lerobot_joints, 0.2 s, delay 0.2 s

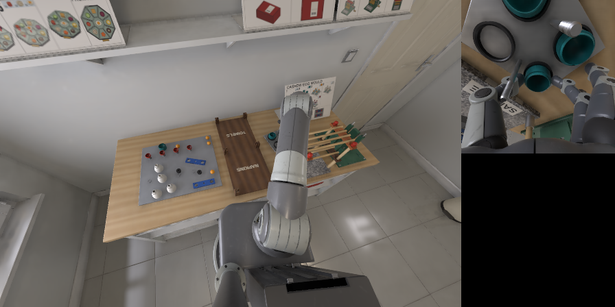R joints 16 71 -17 62 -4 58 -15, 672 -334 44, -7 -12 -99, 86 -51 0, 50, tips 0 -38 176, 30 94 176, 0 35 178, -30 95 176. Torso joints 905. Base. Head -5 57. Camera 10 151 921, 54 -4 -84, -8 -100 0
{"j1.pos": 16.5, "j2.pos": 71.1, "j3.pos": -17.3, "j4.pos": 61.6, "j5.pos": -4.5, "j6.pos": 57.9, "j7.pos": -14.7, "grip.pos": 33, "thumb_x.pos": 0.0, "thumb_y.pos": -38.0, "thumb_z.pos": 175.5, "index_x.pos": 30.3, "index_y.pos": 94.0, "index_z.pos": 176.0, "middle_x.pos": 0.0, "middle_y.pos": 35.4, "middle_z.pos": 177.7, "ring_x.pos": -30.3, "ring_y.pos": 94.7, "ring_z.pos": 176.5, "t1.pos": 905.4, "forward.pos": 0.0, "left.pos": 0.0, "turn_left.pos": 0.0, "pan.pos": -4.6, "tilt.pos": 57.1}

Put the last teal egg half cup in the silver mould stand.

{"j1.pos": 15.2, "j2.pos": 65.2, "j3.pos": -17.9, "j4.pos": 65.0, "j5.pos": -6.3, "j6.pos": 61.2, "j7.pos": -16.5, "grip.pos": 42, "thumb_x.pos": 0.0, "thumb_y.pos": -45.0, "thumb_z.pos": 175.5, "index_x.pos": 30.3, "index_y.pos": 113.0, "index_z.pos": 166.0, "middle_x.pos": 0.0, "middle_y.pos": 42.4, "middle_z.pos": 177.7, "ring_x.pos": -30.3, "ring_y.pos": 117.1, "ring_z.pos": 162.9, "t1.pos": 905.5, "forward.pos": 0.0, "left.pos": 0.0, "turn_left.pos": 0.0, "pan.pos": -4.6, "tilt.pos": 57.1}
